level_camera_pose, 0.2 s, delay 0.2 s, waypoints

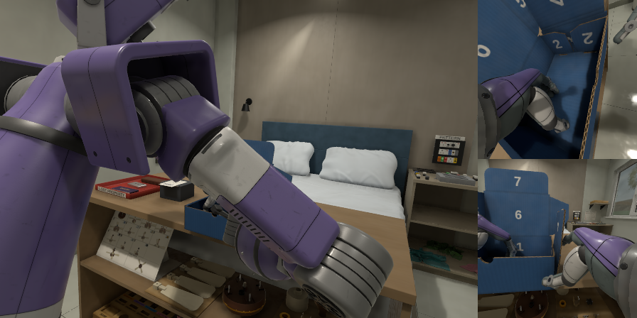R 55 332 772, -13 71 69, 71 -42 57, 96, tips 22 10 125, 22 108 123, 4 153 102, -18 145 97. L -62 369 910, -14 99 -5, -95 -15 -26, 63, tips 15 -9 124, 21 -88 125, 4 -87 125, -12 -85 122. Base. Camera 1192, 1 15 99, 100 -6 0
R514583443487571569571458557096t500500500i500500500m500500500r500500500 L484592477486599495405485474063t500500500i500500500m500500500r500500500 B500500500

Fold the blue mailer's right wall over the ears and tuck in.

R514578447472568568558456568096t500500499i498493502r500499500 L482596477480598494406480474057i500515500m500499501r500501500 B499500500
